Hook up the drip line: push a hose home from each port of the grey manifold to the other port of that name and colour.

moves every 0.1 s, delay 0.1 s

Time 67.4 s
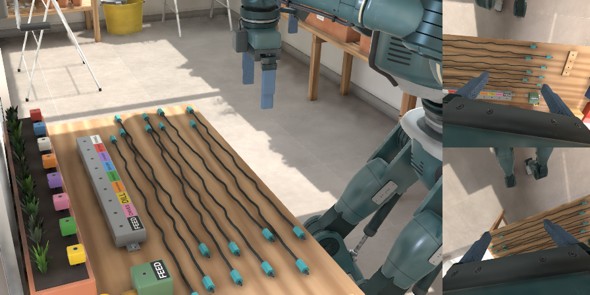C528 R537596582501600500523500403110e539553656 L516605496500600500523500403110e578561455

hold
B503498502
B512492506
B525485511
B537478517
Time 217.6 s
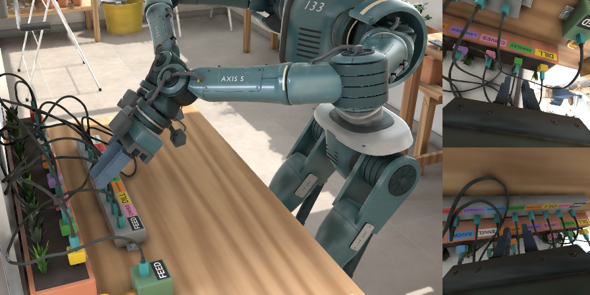C528 R444649535446571455564500423024e462582629 L450630467435570472540500408024e557580452

R522469511e503479510 L549491520
R519473509e503482508 L546495518
R516476507e503485506 L541496516
R513480506e503487505 L533498513
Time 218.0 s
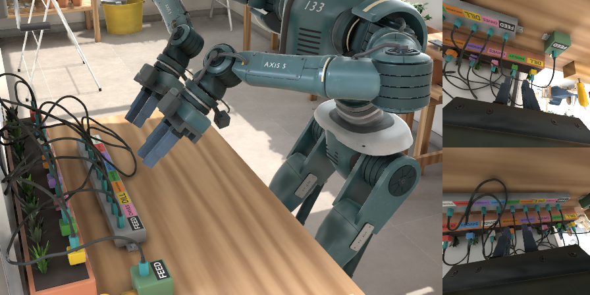C528 R452638539446571455564500423024e463576632 L468626474435570472540500408024e567579449

R511484504e503488503 L527499511
R508488503e502492502 L520499508
R506492502 L514500506
R503496501 L507501503
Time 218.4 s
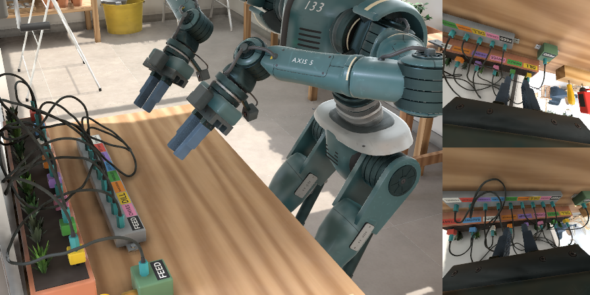C528 R457630541446571455564500423024e464571634 L480625479435570472540500408024e576580448

hold
R500500500 L500500500
hold
hold
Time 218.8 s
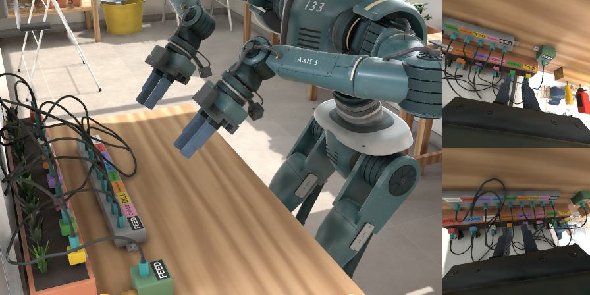C528 R457629541446571455564500423024e464571634 L482625479435571472540500408024e576581448

hold
hold
hold
hold
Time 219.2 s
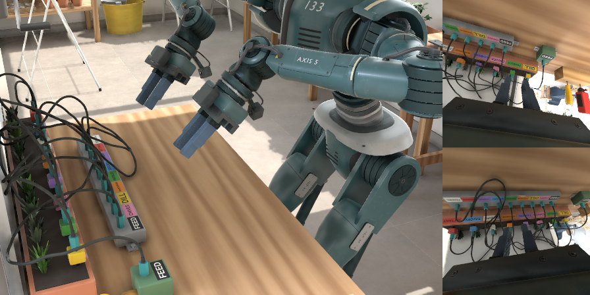C528 R457629541446571455564500423024e464571634 L481625479435571472540500408024e576581448

hold
hold
hold
hold
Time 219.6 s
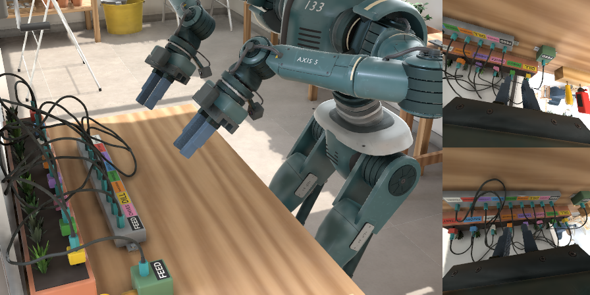C528 R457629541446571455564500423024e464571634 L481625479435571472540500408024e576581448

done
